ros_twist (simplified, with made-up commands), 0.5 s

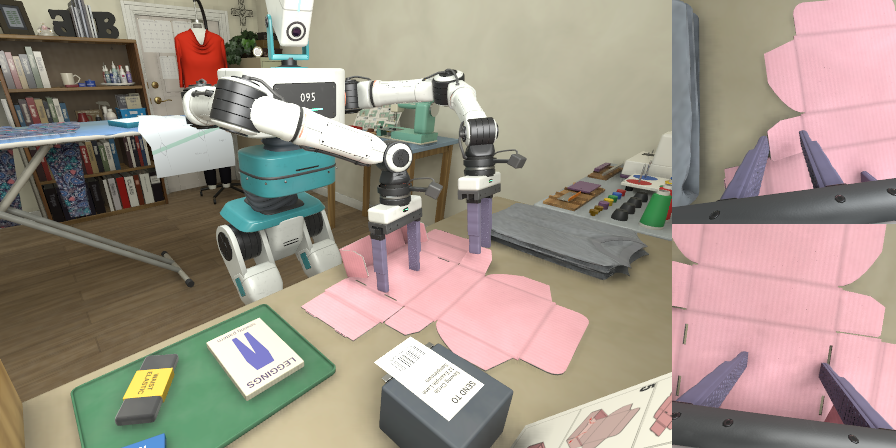R 526 -48 796, 14 1 -99, 9 -100 0, 108. L 599 153 830, 21 -7 -98, 9 -99 9, 47. Base. Camera 944 -595 1213, -69 60 -40, 66 75 0

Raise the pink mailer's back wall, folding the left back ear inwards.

right_twist: {linear: {x: 0.000, y: 0.000, z: 0.000}, angular: {x: 0.00, y: 0.00, z: 0.00}}
right_gripper: {position: 0.109}
left_twist: {linear: {x: 0.009, y: -0.098, z: 0.045}, angular: {x: -0.43, y: -0.04, z: -0.01}}
left_gripper: {position: 0.045}
cmd_vel: {linear: {x: 0.000, y: 0.000}, angular: {z: 0.000}}
